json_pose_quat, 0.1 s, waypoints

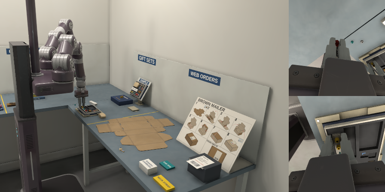R 281 149 44, 0 0 -100, 100 0 0, 19. L 278 396 151, 0 0 -100, 61 -79 0, 9. Base. Camera -345 -1752 742, 51 81 -29, 85 -52 4
{"right": {"position": [0.281, 0.149, 0.044], "rotation": [0.002, 0.706, 0.709, 0.000], "gripper": 0.019}, "left": {"position": [0.278, 0.396, 0.151], "rotation": [0.001, 0.946, 0.324, -0.002], "gripper": 0.009}, "base": [0.000, 0.000, 0.000]}

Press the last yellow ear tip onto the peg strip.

{"right": {"position": [0.281, 0.148, 0.045], "rotation": [0.003, 0.707, 0.707, -0.002], "gripper": 0.014}, "left": {"position": [0.277, 0.396, 0.151], "rotation": [-0.001, 0.946, 0.323, -0.001], "gripper": 0.007}}
